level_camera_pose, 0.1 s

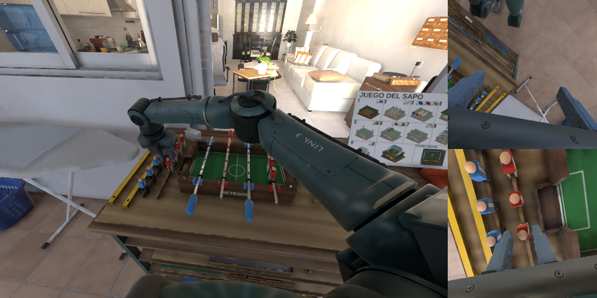R -211 392 458, 3 97 25, 99 0 -11, 30. L -303 90 47, 0 100 0, -93 0 -38, 110. Base. Head -22 38. Camera 483, 0 61 79, 100 0 0
R447598364503597525599500489030 L424522262500600500407500462110 B500500500 E500500

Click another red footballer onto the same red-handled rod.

R447603364 E501500
